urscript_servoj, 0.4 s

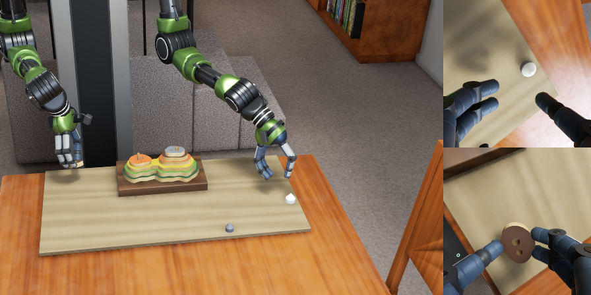R joints -16 -6 105 26 -110 39, 424 -69 79, 34 13 -93, 89 -38 27, 30, tips 0 -24 145, 12 24 147, -12 23 146. L joints 24 6 87 -27 -38 -140, 579 484 95, 31 16 -93, 61 72 33, 41, tips 0 29 146, 12 -28 146, -12 -28 147. Torso joints 686. Camera 1977 28 1096, -83 17 -54, 18 98 4
servoj([-0.2802, -0.1036, 1.8311, 0.4583, -1.9153, 0.6735]) # right
rq_move(194) # right
set_thumb([0.000, -0.024, 0.145]) # right
set_index([0.012, 0.024, 0.147]) # right
set_middle([-0.012, 0.023, 0.146]) # right
servoj([0.4262, 0.1074, 1.5230, -0.4668, -0.6632, -2.4466]) # left
rq_move(173) # left
set_thumb([0.000, 0.029, 0.146]) # left
set_index([0.012, -0.028, 0.146]) # left
set_middle([-0.012, -0.028, 0.147]) # left
set_torso([0.686])

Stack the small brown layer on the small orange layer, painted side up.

servoj([-0.5021, -0.0804, 1.8697, 0.0414, -1.9585, 0.0609]) # right
rq_move(224) # right
set_thumb([0.000, -0.011, 0.141]) # right
set_index([0.012, 0.012, 0.143]) # right
set_middle([-0.012, 0.013, 0.144]) # right
servoj([0.4760, 0.1676, 1.4096, -0.4159, -0.5498, -2.5531]) # left
rq_move(172) # left
set_index([0.012, -0.028, 0.147]) # left
set_middle([-0.012, -0.029, 0.147]) # left
